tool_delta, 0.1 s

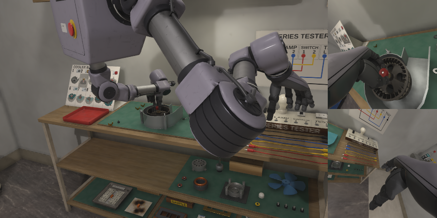R 323 333 722, 0 100 0, 82 0 57, 96, tips 15 -12 123, 26 105 124, 5 106 125, -16 106 122, -40 102 103. L -75 564 1396, 2 100 0, 35 -1 -94, 25, tips 16 -27 124, 22 -67 125, 5 -68 125, -12 -42 56, -28 -40 51. Base. Camera 667, -3 38 92, 100 8 0

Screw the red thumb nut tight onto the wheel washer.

R500500500500500500500t500500500i500500500m500500500r500500500l500500500 L501498500502499444499t501500500i500500500m500501500r500500500l500500500 B500500500
